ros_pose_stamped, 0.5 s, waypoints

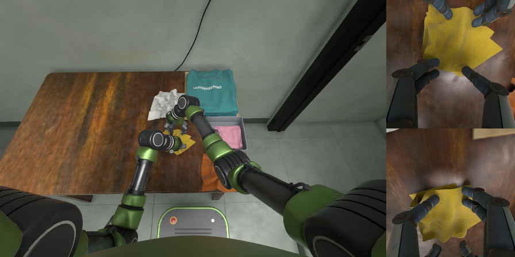R 562 87 21, -6 -1 -100, 0 -100 1, 40, tips 0 -29 145, 12 28 147, -12 28 147. L 453 99 54, 28 7 -96, 1 -100 -7, 40, tips 0 29 145, 12 -28 147, -12 -28 147. Base. Head 0 60. Camera 100 1 859, 50 0 -87, 0 -100 0
right_pose: {position: {x: 0.5616, y: 0.0871, z: 0.0209}, orientation: {x: 1.000, y: -0.002, z: -0.029, w: 0.007}}
right_gripper: {position: 0.0399}
right_thumb: {thumb_x: 0.0000, thumb_y: -0.0291, thumb_z: 0.1453}
right_index: {index_x: 0.0115, index_y: 0.0280, index_z: 0.1465}
right_middle: {middle_x: -0.0115, middle_y: 0.0277, middle_z: 0.1468}
left_pose: {position: {x: 0.4534, y: 0.0991, z: 0.0540}, orientation: {x: -0.989, y: -0.002, z: -0.143, w: 0.033}}
left_gripper: {position: 0.0398}
left_thumb: {thumb_x: 0.0000, thumb_y: 0.0291, thumb_z: 0.1452}
left_index: {index_x: 0.0115, index_y: -0.0279, index_z: 0.1466}
left_middle: {middle_x: -0.0115, middle_y: -0.0278, middle_z: 0.1467}
base: {forward: 0.0000, left: 0.0000, turn_left: 0.000}
head: {pan: -0.001, tilt: 1.049}

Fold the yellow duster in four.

right_pose: {position: {x: 0.5617, y: 0.0894, z: 0.0172}, orientation: {x: 0.999, y: -0.003, z: -0.031, w: 0.007}}
right_gripper: {position: 0.0305}
right_thumb: {thumb_x: 0.0000, thumb_y: -0.0245, thumb_z: 0.1460}
right_index: {index_x: 0.0115, index_y: 0.0230, index_z: 0.1465}
right_middle: {middle_x: -0.0115, middle_y: 0.0227, middle_z: 0.1468}
left_pose: {position: {x: 0.4537, y: 0.0976, z: 0.0527}, orientation: {x: -0.989, y: -0.002, z: -0.144, w: 0.033}}
left_gripper: {position: 0.0404}
left_thumb: {thumb_x: 0.0000, thumb_y: 0.0293, thumb_z: 0.1450}
left_index: {index_x: 0.0115, index_y: -0.0283, index_z: 0.1465}
left_middle: {middle_x: -0.0115, middle_y: -0.0280, middle_z: 0.1464}
base: {forward: 0.0000, left: -0.0002, turn_left: 0.000}
head: {pan: 0.002, tilt: 1.049}
